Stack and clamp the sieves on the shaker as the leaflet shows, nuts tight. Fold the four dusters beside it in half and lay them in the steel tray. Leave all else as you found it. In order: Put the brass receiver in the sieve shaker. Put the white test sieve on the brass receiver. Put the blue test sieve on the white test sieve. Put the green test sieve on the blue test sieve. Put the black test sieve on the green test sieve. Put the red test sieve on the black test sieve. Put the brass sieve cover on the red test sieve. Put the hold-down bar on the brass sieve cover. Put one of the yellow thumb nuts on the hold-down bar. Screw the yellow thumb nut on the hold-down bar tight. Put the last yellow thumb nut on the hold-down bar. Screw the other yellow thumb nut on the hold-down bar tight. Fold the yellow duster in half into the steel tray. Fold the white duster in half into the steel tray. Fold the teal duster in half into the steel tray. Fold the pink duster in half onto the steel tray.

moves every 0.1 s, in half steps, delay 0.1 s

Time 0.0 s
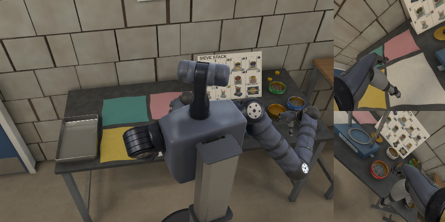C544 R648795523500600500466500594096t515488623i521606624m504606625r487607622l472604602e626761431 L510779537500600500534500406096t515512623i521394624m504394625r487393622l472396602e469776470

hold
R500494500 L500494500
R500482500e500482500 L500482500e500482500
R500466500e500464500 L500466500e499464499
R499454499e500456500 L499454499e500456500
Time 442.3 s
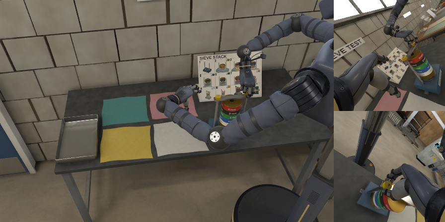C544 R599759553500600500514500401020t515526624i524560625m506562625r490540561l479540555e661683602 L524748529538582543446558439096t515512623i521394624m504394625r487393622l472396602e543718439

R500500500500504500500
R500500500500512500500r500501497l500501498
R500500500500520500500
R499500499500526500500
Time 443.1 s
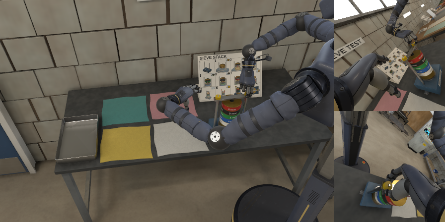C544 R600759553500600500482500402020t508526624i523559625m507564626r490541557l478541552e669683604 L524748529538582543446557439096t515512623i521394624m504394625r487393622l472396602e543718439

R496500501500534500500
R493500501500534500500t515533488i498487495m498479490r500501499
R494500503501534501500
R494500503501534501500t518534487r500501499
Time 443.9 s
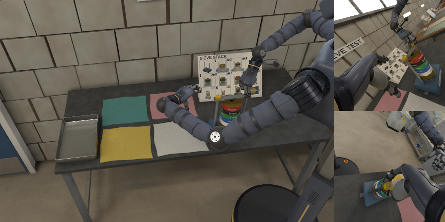C544 R600759553501600499442499419018t505527623i525556624m512565626r490543556l478542551e676679606 L524748529538582543446557439096t515512623i521394624m504394625r487393622l472396602e543718439

R493498504503508500500t524535486m493476488
hold
Rt525536485i498494498m497476488
Rt502530487i499496498m502478489
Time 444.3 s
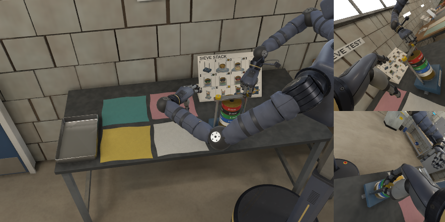C544 R600759550501600498441499419000t526544619i523553623m502563627r490543556l478542551e675679606 L525748528538582543446558439096t515512623i521394624m504394625r487393622l472396602e543718439

Rt494513494m503483491
R493498522503504503500
Rt494507496i498489495
hold
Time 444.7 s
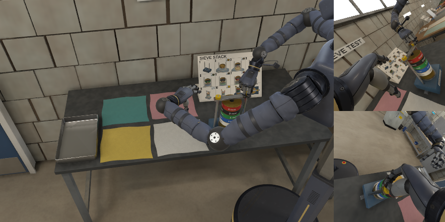C544 R599759551501600498440499420000t524549617i523556624m506562626r490543556l478542551e675678606 L524748528538582543446558439096t515512623i521394624m504394625r487393622l472396602e543718439

hold
R493500519t495506498i498490496m499484492
Rt494498501i499495498m499489494r500501498l500501498
Rt493490503i500499500m500493496
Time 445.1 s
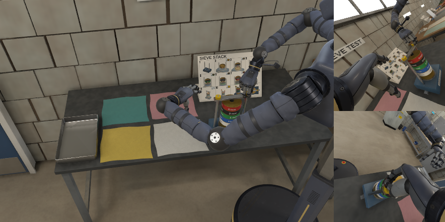C544 R599759551501600499440499420000t524549617i522556624m507562626r490543555l478543550e675678606 L524748528538582543446558439096t515512623i521394624m504394625r487393622l472396602e543718439

Rt491482505i501503501m499497498
Rt491481505r499500501l500499501
Rt493494503i499496499m499491496r500499503l501498503
R496502520501502501500t494508497i498486495m499485494
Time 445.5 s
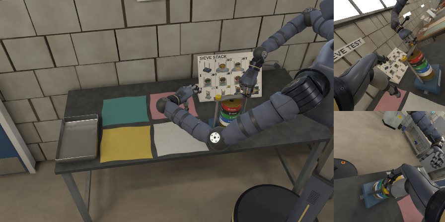C544 R599759551501600499440500420000t525547616i523558625m506559624r490543555l478542550e675678606 L524748528538582543446558439096t515512623i521394624m504394625r487393622l472396602e543718439

R496502520503510500500t494511496i498485494m499485493
R496502520503518500500i498487495
R496502520503526500500t494511496i497487495m500484493r499500499l500500499
R498502518503530500500i497486495
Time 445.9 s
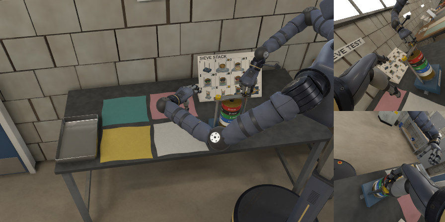C544 R599759551501600499430500428000t525549617i523556624m504558624r490543557l478541552e676677606 L524748528538582543446558439096t515512623i521394624m504394625r487393622l472396602e543718439

R498502518501532501500t494512495i498484494m501483492
R498504518500534500500m500483492
R500506518501534499500t494513494i497483493m499482491r500501500
R500506518501534499500
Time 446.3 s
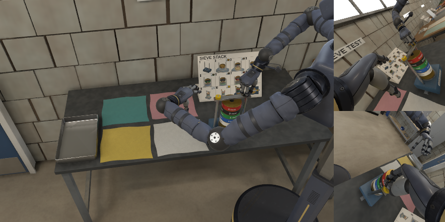C544 R598758551500600499416499446000t525550618i524556625m504557625r490543556l478541551e679678606 L524748528538582543446558439096t515512623i521394624m504394625r487393622l472396602e543718439

R502504520503534500500
R505506517503534500500t493515493i498482493
R505506517501534499500m495482491
R505506517503534497500e513522496
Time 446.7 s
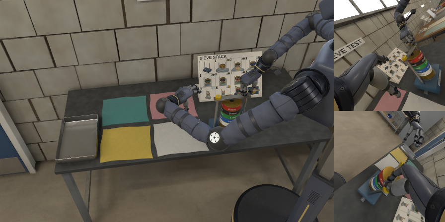C544 R598758551500600498405499468000t525549619i518554625m508557625r490543556l478541551e683685605 L524748528538582543446558439096t515512623i521394624m504394625r487393622l472396602e543718439

R505506520504532499500i501482492m497482491
R507504523503528500500t497515492m500481491
R510504523501518499500
hold
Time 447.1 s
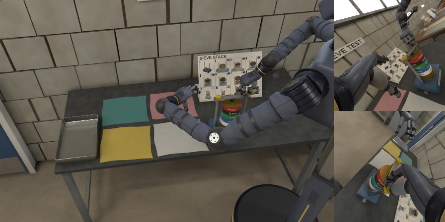C544 R597758551499600498401499485000t524550619i526555626m504557626r490543556l478541551e684689604 L523748528538582543446558439096t515512623i521394624m504394625r487393622l472396602e543718439

Rt496516492m501480490
Rt496516491
Rt496517491
hold
R512508519503506497500m499480489
R512508519503512497500
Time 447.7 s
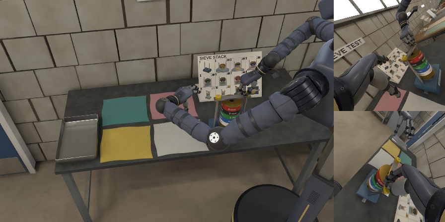C544 R597758551499600498401499485000t524550619i527555626m506556627r490543556l478541551e684689604 L523748528538582543446558439096t515512623i521394624m504394625r487393622l472396602e544718439

R512508519503520497500
R512508519503528497500i492480492
R513508518503532497500
R513508518503534497500
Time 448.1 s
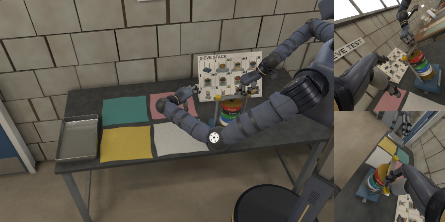C544 R597758551499600499400499500000t522551619i529554626m508556627r490543556l478541551e683694603 L523748528538582543446558439096t515512623i521394624m504394625r487393622l472396602e543718439

R515508519503536497500t498516492m497479489
R514508522502536496500
R516508521500536497500t501513493e492516494
R517508519503536497500i493488494
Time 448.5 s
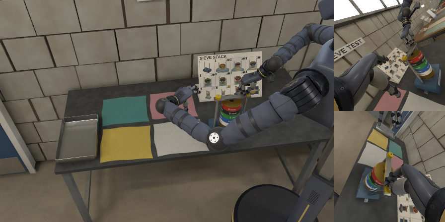C544 R596758551499600499403499524000t517555618i527548624m508557628r490543556l478541551e681698601 L523748528538582543446558439096t515512623i521394624m504394625r487393622l472396602e543718439

R518508511502534496500t501512493i493487494m497477488
R517508507502534496500
R518508505502534496500
R517508507500532497500i497483492m497475486
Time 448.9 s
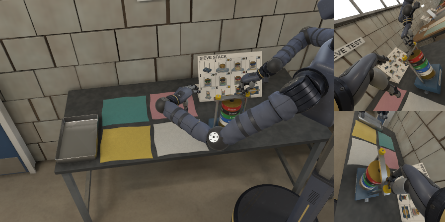C544 R596758553499600499412499547000t513557616i521550625m507559629r490543556l478541551e677703598 L523748529538582543446558439096t515512623i521394624m504394625r487393622l472396602e543718439

R518510508500528497500
hold
hold
hold
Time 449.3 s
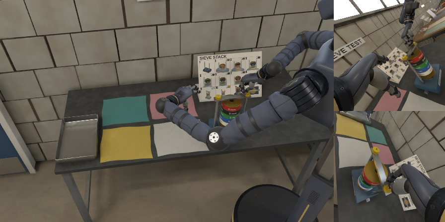C544 R596758553498600499420499560000t514556617i522549625m508559629r490543556l478541551e675706597 L523749529538582543446558439096t515512623i521394624m504394625r487393622l472396602e543718439

R511502503
R505494503500502494500
R507486502
R507480502t505513493e491486505
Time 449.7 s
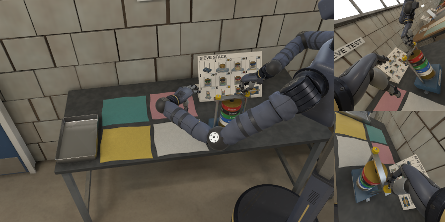C544 R596757553500600499420500560000t514556617i522548625m508558629r490543556l478541551e673706597 L524748529538582543446558439096t515512623i521394624m504394625r487393622l472396602e543718439

R508480500t505513493
R509484498t505512494i497487494m497476487
Rt505511494i497488494m497477487
Rt505513493i497489494
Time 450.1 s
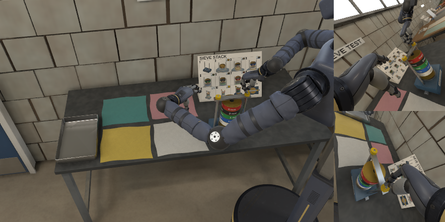C544 R597753553500600500420500561000t513554618i522546624m507557629r490543556l478541551e673704598 L524748529538582543446558439096t515512623i521394624m504394625r487393622l472396602e543718440

R499500501t505514492m498477486
Rt504512494i496493496m499479487r500500499l500501499
Rt501507496i497495498m499487492r500501498
R506500500t499497500i499502501m499497496r500500501l500500501
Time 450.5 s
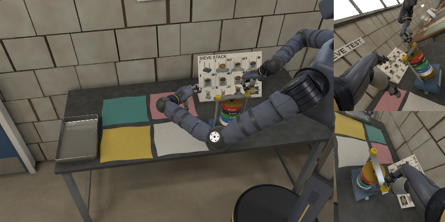C544 R597753553500600500420500560000t516555618i524545623m506550626r490543556l478542551e673704598 L524748529538582543446558439096t515512623i521394624m504394625r487393622l472396602e543718439

R508500500t498476505i503517504m500515500r500499504l501498505
R508500500500492500500t496462505i501530503m501527502r500499508l501497506
R504500502500484500500t497463506i502529503m500522502r500498505l501498505
R501500501500478500500t498471504i500520501m500518501r500499503
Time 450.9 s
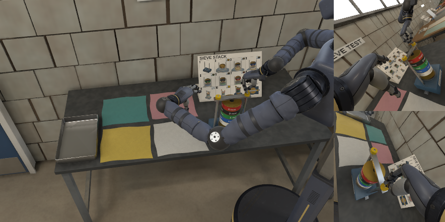C544 R598753553500600500418500557018t514533622i526565627m506568626r490542561l478540555e676702599 L524748529538582543446558439096t515512623i521394624m504394625r487393622l472396602e543718439

R500500500500474500500i499507499r500500502l500500502
R500500500500474500500t501496501r500500502
R500500500500474500500i499501499r500500502l500500502
R500500500499472501500m500500499
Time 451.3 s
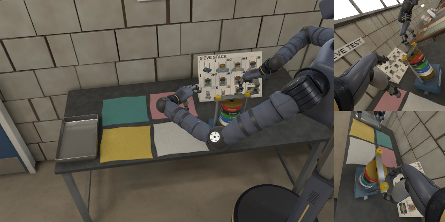C544 R598753554500600500409500540047t513516624i525578627m506578626r490542564l478539558e680699601 L524748529538582543446558439096t515512623i521394624m504394625r487393622l472396602e543718439

R500498500499472501500i499500499r500499501l501500502e516474509
R500500500500474500500t501500500r500499501
R500500500500474500500t501500501i499500499
R500500500500478500500r500499501
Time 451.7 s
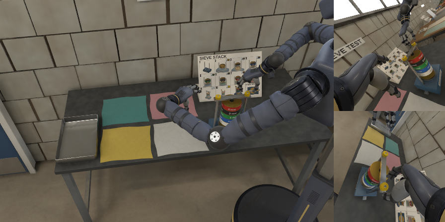C544 R598753553500600500402500520047t514516624i524578626m506578625r490541565l479539560e683694603 L524748529538582543446558439096t515512623i521394624m504394625r487393622l472396602e543718439

R500498500499482501500
R500500500499484501500
R501500501500486500500
R500500500500492500500
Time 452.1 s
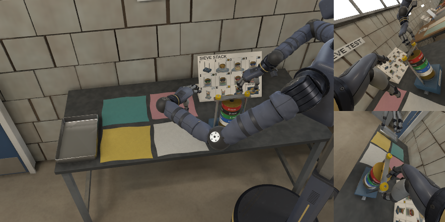C544 R598753554500600500400500506047t515516625i524578625m506578625r490540566l479539560e685692603 L524748529538582543446558439096t515512623i521394624m504394625r487393622l472396602e543718439

hold
hold
R500504500500494500500
R500512500500488500500
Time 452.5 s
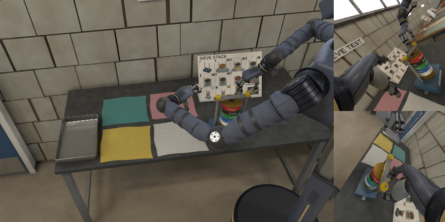C544 R598753553500600500400500503047t515516625i524578625m506578625r490540566l479539560e685692603 L524748529538582543446558439096t515512623i521394624m504394625r487393622l472396602e543718439

R500516500500486500500
R501518501500488500500
R501518501500490500500
R501514499500490500500
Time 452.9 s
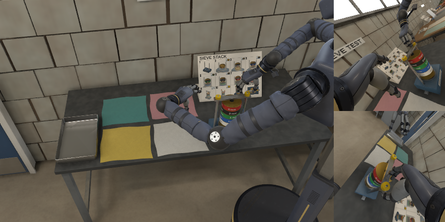C544 R598757554500600500400500494047t515516625i524578625m506578625r490540566l479539560e686692603 L524748529538582543446558439096t515512623i521394624m504394625r487393622l472396602e543718439

R500508500
R500506500
hold
Rm501500500
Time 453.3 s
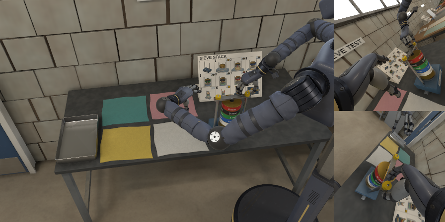C544 R598759554500600500400500490047t515516625i524578625m506578625r490540566l479539560e686692603 L524748529538582543446558439096t515512623i521394624m504394625r487393622l472396602e543718439

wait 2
Rt500506499i500495500m500495500
hold
Rt500505500
Rt500503500i500495500m500495500
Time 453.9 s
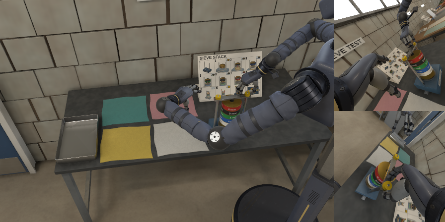C544 R598759554500600500400500490039t515520624i524574625m506574625r490540566l479539560e686692603 L524748529538582543446558439096t515512623i521394624m504394625r487393622l472396602e543718439

Rt500503500i500495500m500496500
Rt500504500i500495500m500496500
Ri500495500m500496500
Rt500499500i500495500m500496500
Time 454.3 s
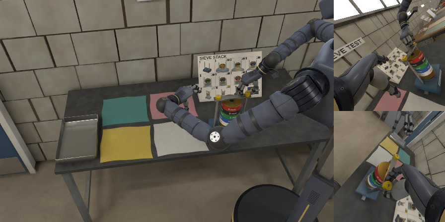C544 R598759553500600500400500490032t515523624i524570625m506569625r490540566l479539560e686692603 L524748529538582543446558439096t515512623i521394624m504394625r487393622l472396602e543718439

Ri500495500m500496500
Ri500494500m500496500
Ri500494500m500496500
Ri500494500m500496500
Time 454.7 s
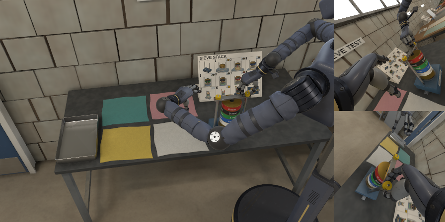C544 R598759553500600500400500490028t515522624i524565626m506564625r490540566l479539560e686692603 L524748529538582543446558439096t515512623i521394624m504394625r487393622l472396602e543718439

Ri500494500m500495500
Ri500493500m500501500
Rt501507499i499496499m500498499
Rt501517497i498493497m499494497r500501498l500500498
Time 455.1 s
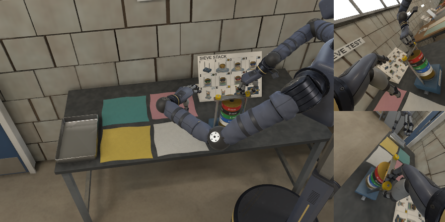C544 R598758554500600500400500490025t515521624i525560627m506562625r490540566l479539560e686692603 L524748529538582543446558439096t515512623i521394624m504394625r487393622l472396602e543718439

Rt502526493i497489494m499489495r500500497
Rt503526492i497487494m499489495l501500497
Rt503526492i497484494m500487495r500500497l501501497
Rt503525493r500500497
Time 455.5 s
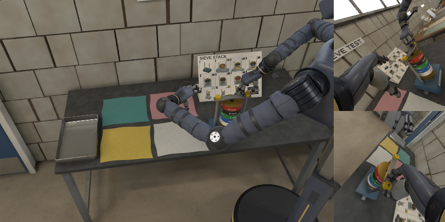C544 R598759553500600500400500490021t514525624i523561625m506561625r490540563l479539557e686692603 L524748529538582543446558439096t515512623i521394624m504394625r487393622l472396602e543718439

Rl500500498
Rr500500497l500500498
hold
R501502501500504500500t504525492i498485495r500501497l500501498
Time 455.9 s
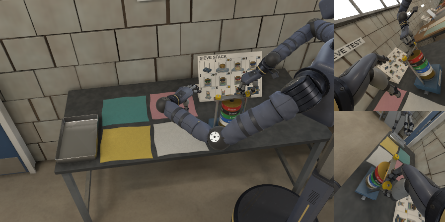C544 R598759554500600500400500490021t514525624i523560626m506561625r490540559l479540554e686692603 L524748529538582543446558439096t515512623i521394624m504394625r487393622l472396602e543718439

R501502501500512500500
R501502501500518500500r500501498l500501498
R500502500500524500500
R501502501500526500500e492516494
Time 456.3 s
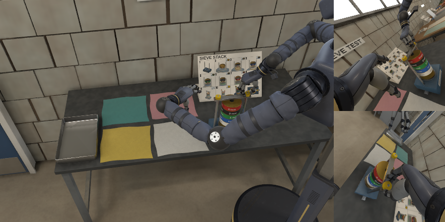C544 R598759553500600500400500503021t512524624i525559626m507561625r490541557l478541552e685695602 L524748529538582543446558439096t515512623i521394624m504394625r487393622l472396602e543718439

R501502501500526500500t506526492i497487495r499501499l500501499
R501502501500520500500
hold
Rt509526492m498486493r500502499
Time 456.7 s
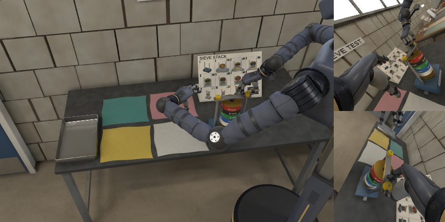C544 R598759553499600500401499516020t511525624i525558625m507562625r490542556l478542551e684697601 L524748529538582543446558439096t515512623i521394624m504394625r487393622l472396602e543718439

hold
hold
R501502504501510499500
R501502504500518500500
R501502504500522500500
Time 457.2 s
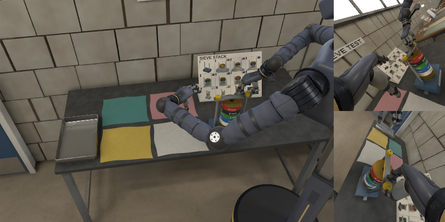C544 R598759553499600500402500522019t513525624i524558625m505562625r490543556l478542551e684699601 L524748529538582543446558439096t515512623i521394624m504394625r487393622l472396602e543718439

R503502506500526500500
R503502506501528499500
R503502506500524497500t510525492m500485493
R503502506500516500500
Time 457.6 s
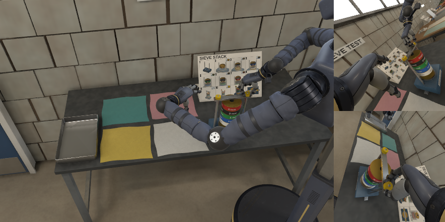C544 R598759553500600500407500538019t511526624i524557625m506563625r490543556l478542551e681703599 L524748529538582543446558439096t515512623i521394624m504394625r487393622l472396602e543718439

R504502507500508500500
Rt512525492i497491496m499484493
hold
hold
R503502506500510500500t513525492
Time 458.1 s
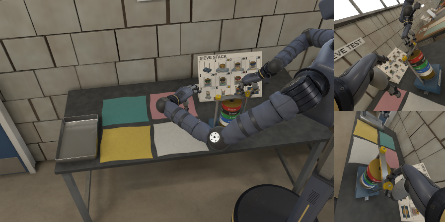C544 R598759553500600500408500540019t511526624i524557625m508563625r490543556l478542551e681703599 L524748529538582543446558439096t515512623i521394624m504394625r487393622l472396602e543718439

R503500506500518500500e488506495
R504502507501524499500
R504502507501528499500t513525492m497482492
R504502507500530500500
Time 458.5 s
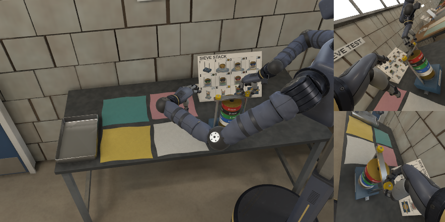C544 R598759553500600500415500553019t512526624i524556625m507563625r490543556l478542551e678706597 L524748529538582543446558439096t515512623i521394624m504394625r487393622l472396602e543718439

R505502509500526500500
R507502507500518497500t514526492i498492498m500484493
Ri498492497m501483492
R504502504500504500500
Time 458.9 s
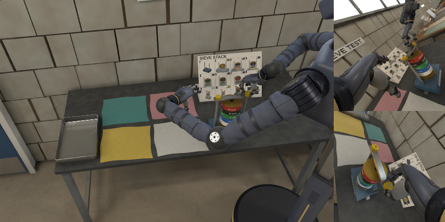C544 R598759553500600500422500562019t514526624i524557625m506564626r490543556l478542551e675708596 L524748529538582543446558439096t515512623i521394624m504394625r487393622l472396602e543718439

R504502504
Rm499482491
hold
Rt509519495i498493498m498486494
Rt503507499i499498499m499495498
Rt500499500i500501500m500501500
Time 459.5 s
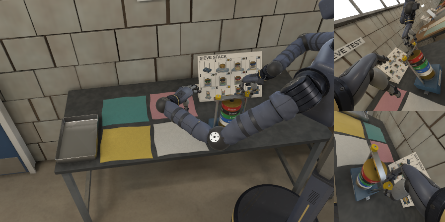C544 R598759553499600500422500562020t514525624i524557625m506564626r490543556l478542551e676708596 L524748529538582543446558439096t515512623i521394624m504394625r487393622l472396602e543718439

Rt500498500i500502500m501502500
Rt501497500i500503500m501503500
Rt501496500i500504500m500504500
Rt501490500i500516500m500511500r500498504l501498503
